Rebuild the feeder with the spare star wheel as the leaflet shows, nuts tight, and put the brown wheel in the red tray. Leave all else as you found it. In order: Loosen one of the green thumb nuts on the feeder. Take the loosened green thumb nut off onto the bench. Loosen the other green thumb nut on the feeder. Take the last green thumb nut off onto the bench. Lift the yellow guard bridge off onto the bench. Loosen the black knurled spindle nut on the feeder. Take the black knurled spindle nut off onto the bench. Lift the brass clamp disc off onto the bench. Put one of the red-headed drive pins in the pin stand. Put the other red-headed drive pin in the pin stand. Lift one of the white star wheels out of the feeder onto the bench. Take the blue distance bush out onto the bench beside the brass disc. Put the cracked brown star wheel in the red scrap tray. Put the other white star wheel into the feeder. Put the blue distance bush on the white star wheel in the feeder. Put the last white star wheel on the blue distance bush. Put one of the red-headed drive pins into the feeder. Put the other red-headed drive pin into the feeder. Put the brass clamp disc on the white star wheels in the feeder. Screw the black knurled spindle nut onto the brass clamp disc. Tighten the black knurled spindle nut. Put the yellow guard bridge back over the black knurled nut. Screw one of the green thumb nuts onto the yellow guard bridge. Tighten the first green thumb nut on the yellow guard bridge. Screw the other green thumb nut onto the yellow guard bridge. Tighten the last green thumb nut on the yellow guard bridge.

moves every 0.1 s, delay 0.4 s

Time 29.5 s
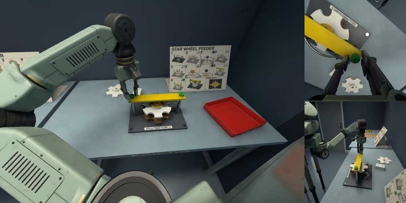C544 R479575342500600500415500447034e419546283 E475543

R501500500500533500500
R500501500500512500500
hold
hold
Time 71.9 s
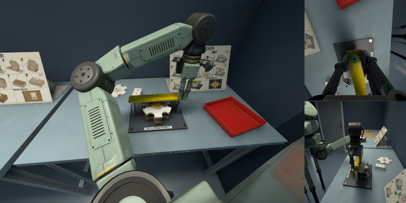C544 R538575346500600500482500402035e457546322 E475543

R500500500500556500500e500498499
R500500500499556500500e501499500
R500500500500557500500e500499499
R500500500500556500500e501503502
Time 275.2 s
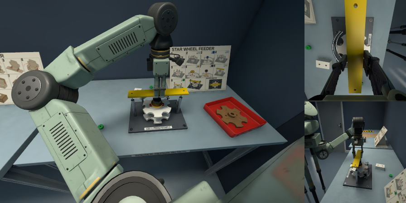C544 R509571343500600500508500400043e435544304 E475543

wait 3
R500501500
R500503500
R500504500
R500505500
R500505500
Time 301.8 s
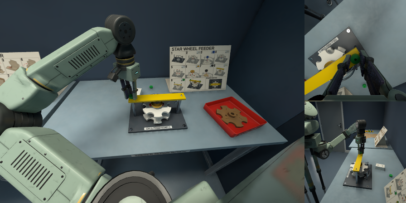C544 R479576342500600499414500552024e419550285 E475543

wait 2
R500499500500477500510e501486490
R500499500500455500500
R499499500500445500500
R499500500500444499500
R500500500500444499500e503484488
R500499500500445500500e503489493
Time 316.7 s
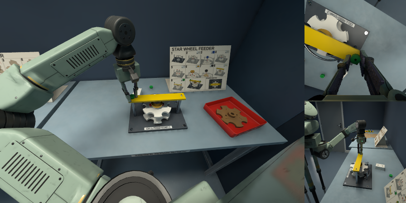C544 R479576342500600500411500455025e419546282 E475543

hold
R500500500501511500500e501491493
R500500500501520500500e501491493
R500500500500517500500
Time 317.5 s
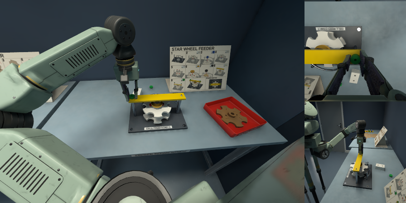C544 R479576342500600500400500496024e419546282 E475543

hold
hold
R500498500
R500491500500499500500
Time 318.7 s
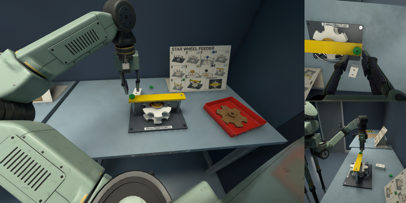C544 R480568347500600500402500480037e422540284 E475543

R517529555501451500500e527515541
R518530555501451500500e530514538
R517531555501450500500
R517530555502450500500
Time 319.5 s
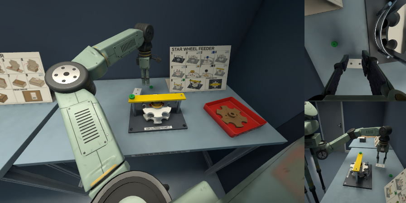C544 R494587391500600499500499400037e447543314 E475543

R503523512502484501500
R501513503
hold
R500501500500500500500
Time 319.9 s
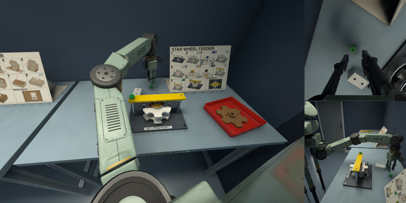C544 R500599410501600499558499419037e464550327 E475543

hold
hold
hold
hold
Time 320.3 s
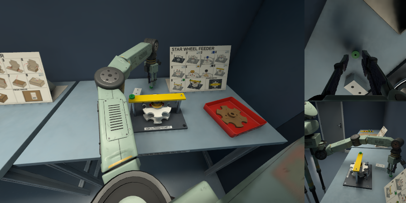C544 R501604412500600500565500424037e466553328 E475543

R500509500
R500518500
R500520500
R500514499
R501507499
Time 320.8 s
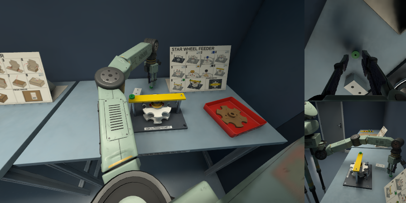C544 R501604412500600500565500424037e466553329 E475543

R500502500
hold
hold
R500500500500500500463
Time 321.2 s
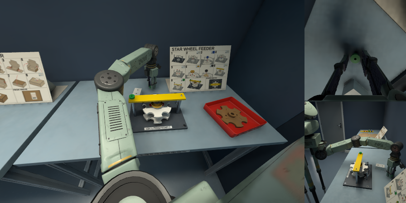C544 R501611411500600500565500424037e464556329 E475543

hold
hold
hold
hold
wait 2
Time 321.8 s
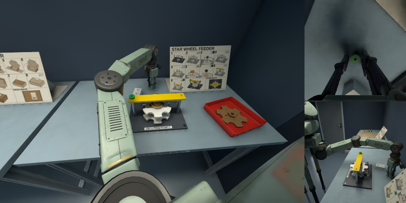C544 R501612411500600500565500424032e464556329 E475543

hold
R500498500500499500500
R500492499500498500500
R502483497500494500500
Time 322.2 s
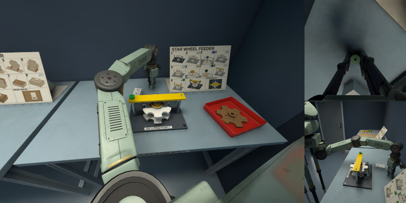C544 R501612411500600500565500424025e464556329 E475543

R506473489500483500500
R512466480500471500500
R518464467500461500500
R524466458499456499500e485479484
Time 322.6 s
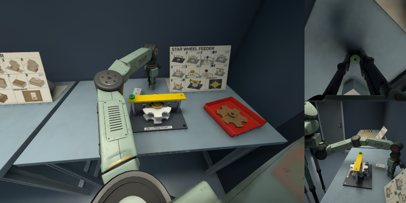C544 R501610411500600500566500425024e464555329 E475543

R527469453499454499500e483487485
R528472452499454499500e487491489
R529472450499453500500e491492491
R528473450498454500500e494492492
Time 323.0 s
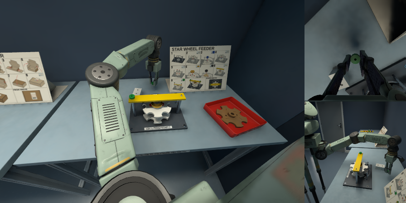C544 R506597403500600501589501455024e462546324 E475543

R528473451498454499500e497493494
R528473451499454499500e501489494
R529474450499454499500e504490496
R529476451499455499500e505494499
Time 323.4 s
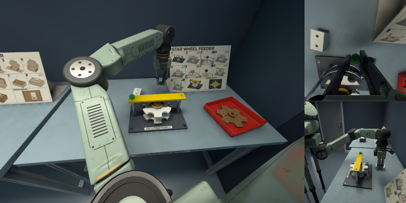C544 R517585383500600502598500522025e455541318 E475543

R525484457499460499500e506492498
R520494466499468500500e505488495
R513506478498479500500e502492495
R507513489499488499500e499498498
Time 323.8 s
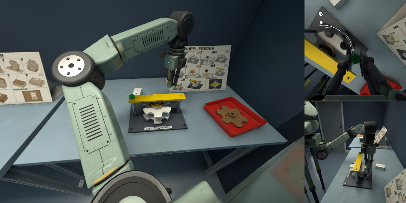C544 R529573362500600501563499577025e455536315 E475543

R502511497499495499500
hold
hold
R500500500500500500500
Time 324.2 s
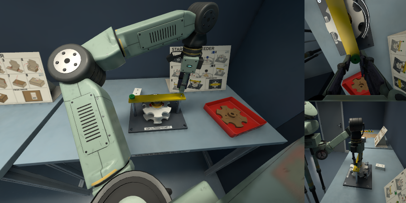C544 R537570347499600501521499598024e457532314 E475543

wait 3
R500501500
R500502501
R500503501
R500503500
R500503500
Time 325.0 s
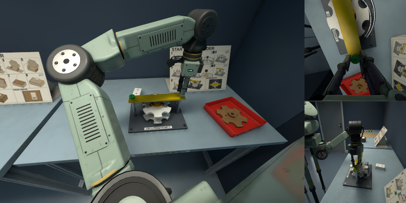C544 R538573346500600500516500599024e456532313 E475543

R500502500
R500502500
R500503500
hold
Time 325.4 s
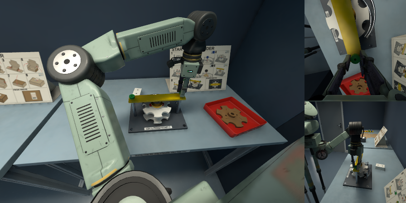C544 R538574346500600500516500599024e456533314 E475543

hold
R500502500500522500500
R500502500500544500500
R501502500500555500500e501525516
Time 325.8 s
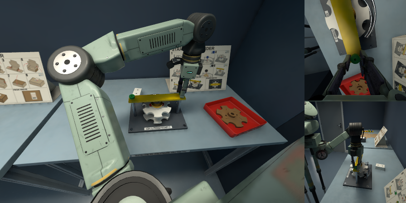C544 R538575346500600500516500599024e456533314 E475543

R501501500500556500500
R501501500500555500500
R500501499500556500500e502516509
R500501499500555500500e502510506
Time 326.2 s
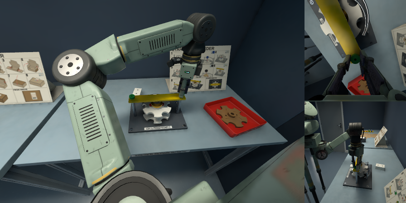C544 R538575347500600500545500589024e456537316 E475543

R500501499500555500500e500504502
R501501499500556500500e500502501
R501501499500556500500e500498499
R500501499500556500500e499500499
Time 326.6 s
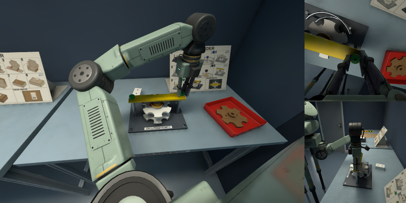C544 R538575347500600500596500529024e457545321 E475543

R500501499500556500500e499499499
R500501499500555500500e500502501
R500501499500556500500e500501501
R500501499500556500500e499499499
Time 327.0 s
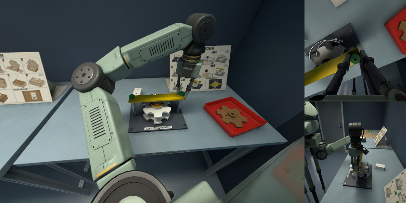C544 R538575347500600500588500452024e457546322 E475543

R500501499500555500500e500500500
R500501499500555501500e500501500
R500501499500556500500e500502501
R500501499500555500500e499498499
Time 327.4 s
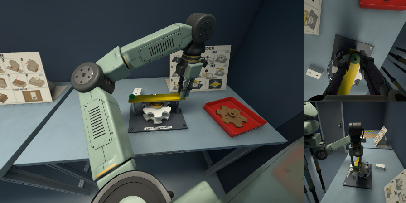C544 R538575347500600500526500404024e457546322 E475543

R500501499500555500500e500502501
R500501499500555500500e500501500
R500501500500556500500e500501500
R500501500500555500500e499499499
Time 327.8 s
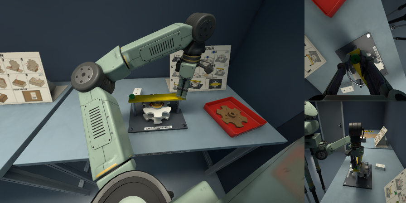C544 R538575347500600500449500414024e457546322 E475543

R500501500500554500500e499498499
R500501500500555500500e499500500
R500501500501555500500e501506503
R500501500500555500500e501504502
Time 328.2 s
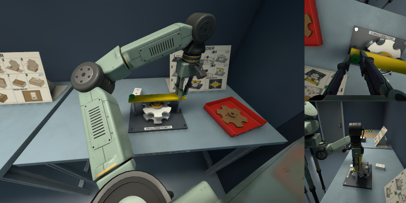C544 R538575346500600500402500478024e457546322 E475543

R500501500500551500500
R500501500500532500500
R500501500500512500500
hold
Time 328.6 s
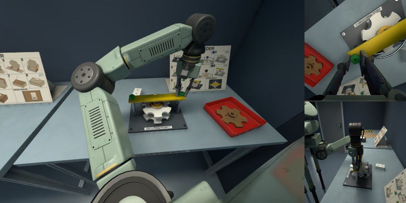C544 R538575347500600500416500554024e457547322 E475543

hold
R500501500500477500510
R500501500500454500500e496480489
R500501500500444500500
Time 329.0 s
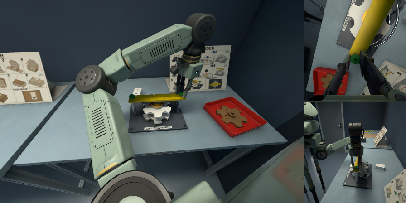C544 R538575346500600500451500587024e458549324 E475543

R500499500500444500500
R500499500500444500500
R500499500500444500500e499489493
R500500500500444499500e499500499
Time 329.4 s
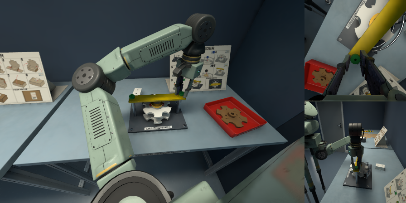C544 R538576346500600500426500568029e457545321 E475543

R500500501500444499500e499499499
R500500500500444500500e500500500
R500500500500444500500e500504503
R500501500500445500500e500502501
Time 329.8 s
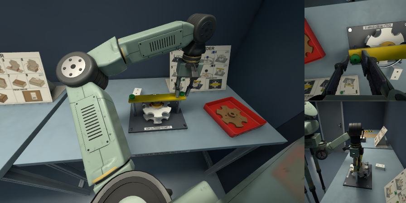C544 R538575346500600500400500492035e456537317 E475543

R499500500500443500500e500501501
R500499500500443500500e500498499
R500500500500445500500e500499499
R500501500500445500500e500501500
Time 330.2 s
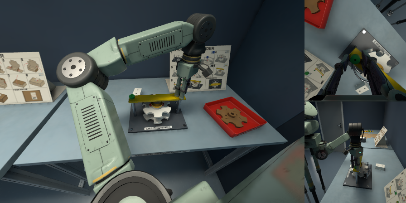C544 R538576346500600500437500422035e456538317 E475543

R500500500500445500500e500499499
R500499500500443500500e500500500
R500500500500443500500e500498499
R500500500500444500500e500499500
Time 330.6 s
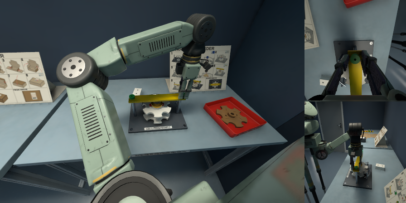C544 R538576346500600500515500401035e456538317 E475543

R500500500500445500500e500500500
R500500500500444500500e500502501
R500500500500443500500e500502501
R500500500500445500500e500502501
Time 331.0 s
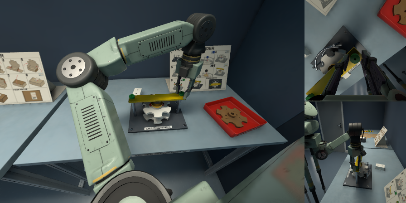C544 R538575346500600500583500444035e456537317 E475543

R500500500500444500500e500498499
R500500500500445500500e500500500
R500500500500444500500e499495497
R500501500500444500500e499494496
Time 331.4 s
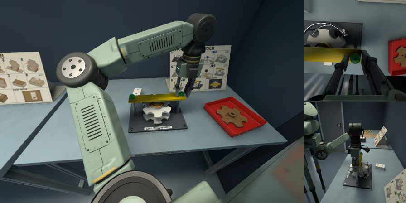C544 R538575346500600500598500521035e456538317 E475543

R500500500500448500500e500494496
R500500500500468500500
R500500500500488500500
hold
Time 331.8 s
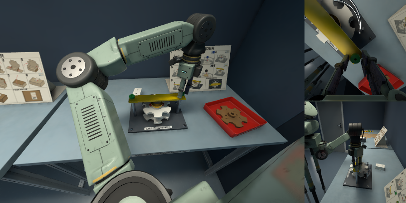C544 R538576346500600500550500586035e456537316 E475543

R500500500
R500500500500504500465
R500500500500523500500
R500500500500544500500e501520513
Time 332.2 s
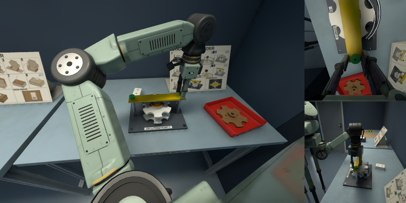C544 R538576346500600500503500600035e456535315 E475543

R500500500500555500500
R500500500500556500500
R501500500500556500500
R501500500500557500500e503511507
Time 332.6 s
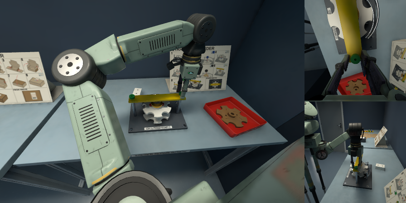C544 R538576346500600500516500599029e456536316 E475543

R501500500500556500500e500502501
R500500500500555500500e500500500
R500500500500556500500e498498498
R501500499500557500500e499499499
